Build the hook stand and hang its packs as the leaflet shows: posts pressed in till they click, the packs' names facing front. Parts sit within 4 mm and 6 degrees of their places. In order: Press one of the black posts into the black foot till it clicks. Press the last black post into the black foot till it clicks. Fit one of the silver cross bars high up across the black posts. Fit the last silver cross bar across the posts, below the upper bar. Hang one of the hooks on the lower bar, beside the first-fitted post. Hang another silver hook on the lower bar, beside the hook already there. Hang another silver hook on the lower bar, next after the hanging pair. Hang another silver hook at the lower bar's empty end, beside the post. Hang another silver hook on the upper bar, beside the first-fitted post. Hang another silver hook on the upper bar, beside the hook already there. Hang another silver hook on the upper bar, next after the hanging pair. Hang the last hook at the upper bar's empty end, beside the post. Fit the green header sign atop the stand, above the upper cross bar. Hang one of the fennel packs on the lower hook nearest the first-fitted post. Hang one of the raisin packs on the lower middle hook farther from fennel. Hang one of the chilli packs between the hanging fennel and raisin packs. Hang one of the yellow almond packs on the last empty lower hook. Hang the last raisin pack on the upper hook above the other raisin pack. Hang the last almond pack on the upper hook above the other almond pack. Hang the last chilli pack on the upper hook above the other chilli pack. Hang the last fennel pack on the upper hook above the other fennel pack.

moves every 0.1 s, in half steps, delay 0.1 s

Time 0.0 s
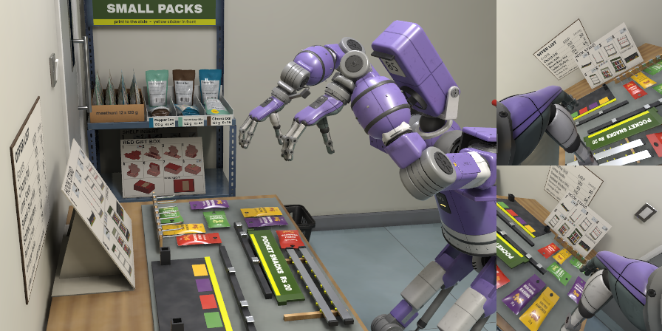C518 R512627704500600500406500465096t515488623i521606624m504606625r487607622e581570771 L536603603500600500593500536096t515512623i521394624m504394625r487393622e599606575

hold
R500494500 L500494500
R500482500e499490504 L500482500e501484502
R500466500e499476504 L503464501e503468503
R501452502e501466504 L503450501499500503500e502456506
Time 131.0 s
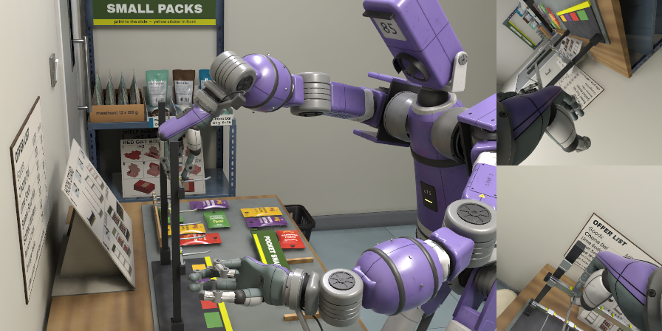C518 R466596540497600499402497481003t516534624i516558625m507545563r490543556e535569603 L482622473407489465536489407040t515481625i524426625m507426625r490460566e598609503

Rt500494500i499506500m500500502r500499501
Rt500495500i499506500m500498504r500499505
Ri499505500m500499507r500499505
Rt499499500m500500504r500499505
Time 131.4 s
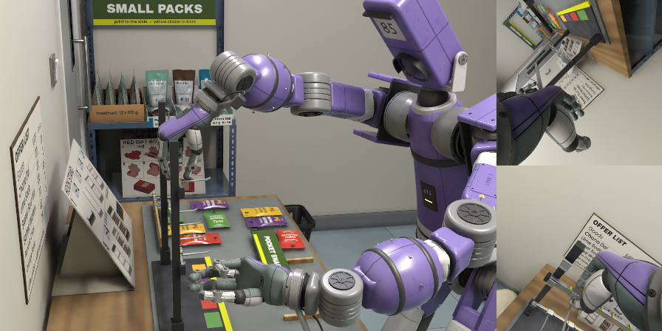C518 R465596540497600499402497481010t516529624i516564625m507543566r490542559e535569603 L482622473407489465536489407040t515481625i524426625m507426625r490460566e598609503

R500498500499500503500m500500503r500499505
R500486500496500512500m499500502r500499504e460504542
R503478501495500523500r500499503e449502561
R519478506495500527500m500500502r500499502
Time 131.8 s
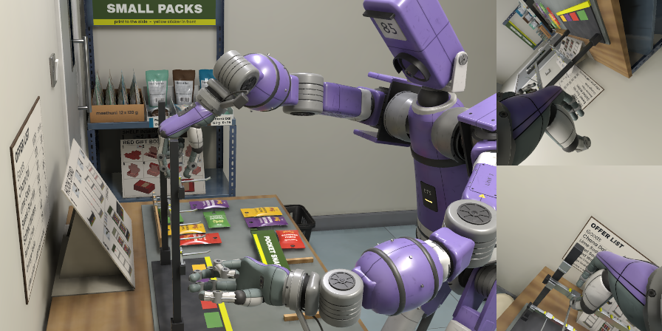C518 R465594540491600498402491481011t515528624i515566625m506543570r490541565e531569607 L482622472407489465536489407040t515481625i524426625m507426625r490460566e598609503

R544482510494500530500m500500502
R555488523494498530500m500500502
R555506548494496525500m500500502
R543522574495494517500m500500502
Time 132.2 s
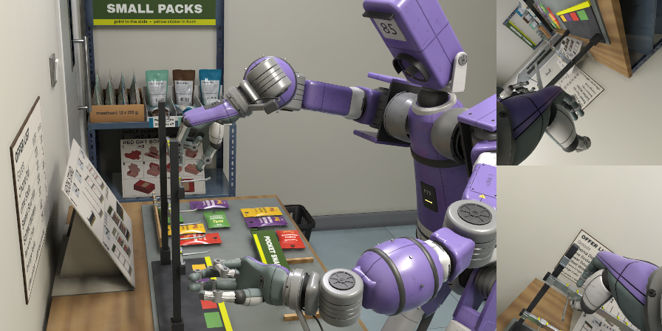C518 R473591543470595494407469481011t515528624i515566625m506543572r490540566e521570622 L482622472407489465536489407040t515481625i524426625m507426625r490460566e598609502

R517538596498492507500
R490548608500492500500m500501501e468530624
R476550611501492497500e479530624
R475550613501492496500e490532627
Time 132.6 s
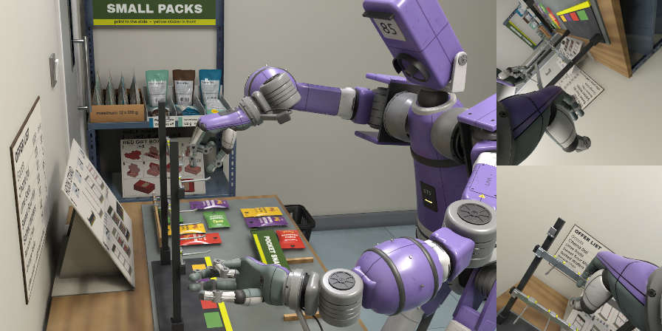C518 R476599563465593490410463477011t515528624i515566625m506543574r490540566e513576645 L482622473407489465536489407040t515481625i524426625m507426625r490460566e598609503

R475552613502492495500e500536625
R472548612502494495500e512530621
R470552611502494495500e522526613
R469550609501494496500
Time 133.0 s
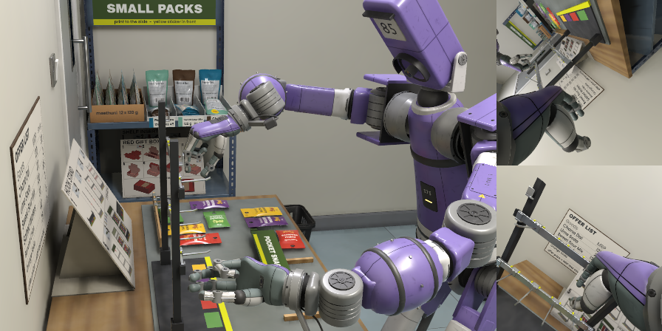C518 R471610586468594489410466472012t515528624i515566625m506544574r490540566e513583671 L482622473407489465536489407040t515481625i524426625m507426625r490460566e598609503

R468552611502496493500
R467550610502498493500
R466548608502498493500
R464548608502498493500
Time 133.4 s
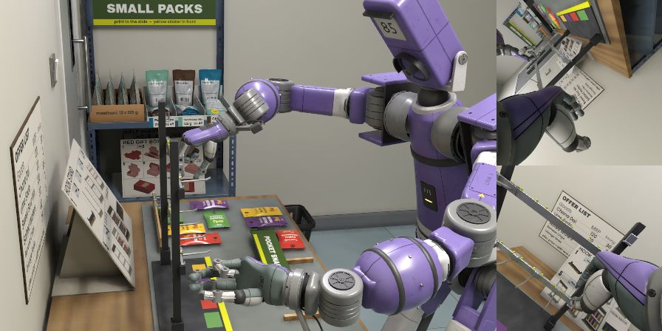C518 R464620609472595489410470469012t515528624i515566625m506544574r490540566e521588692 L482622473407489465536489407040t515481625i524426625m507426625r490460566e598609503

R463548609502500493500
R461548610502500493500
R459548606502502493500
R457546605504504492500
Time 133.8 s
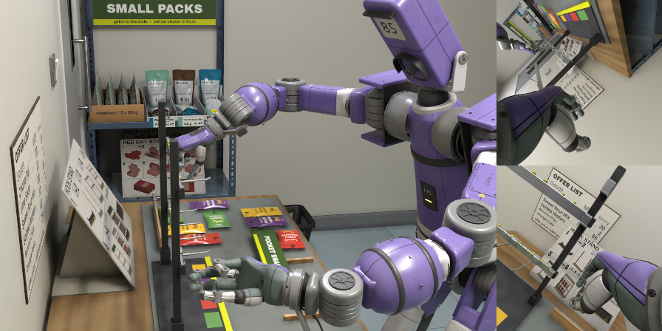C518 R457631632477597490409475468012t515528624i515566625m506544574r490540566e531591707 L482622473407489465536489407040t515481625i524426625m507426625r490460566e598608503

R454546604503504490500
R452546604503504490500e517498517
R452546604505506490500e507496508
R450544603505508490500
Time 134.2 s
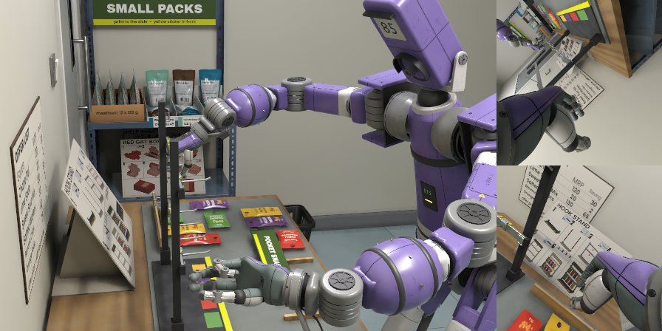C518 R448641655484598493406482470012t515528624i515566625m506544574r490540566e536591713 L482622473407489465536489407040t515481625i524426625m507426625r490460566e598609503

R447544600504510488500
R445546596504510488500
R448554591507510489500
R455560576506510492500
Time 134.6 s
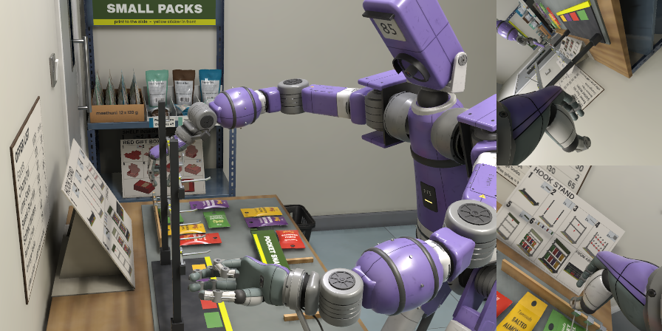C518 R437650676492600496403492476012t515528624i515566625m506544574r490540566e534592710 L482622473407489465536489407040t515481625i524426625m507426625r490460566e598609502

R473566548504508494500
R488562521
R498538505
hold
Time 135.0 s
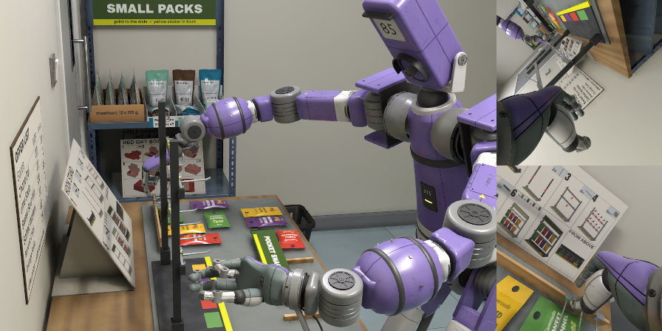C518 R432663685496600499402496480012t515528624i515566625m506544574r490540566e529597704 L482622473407489465536489407040t515481625i524426625m507426625r490460566e598609502

hold
hold
hold
R499516498
R499530496
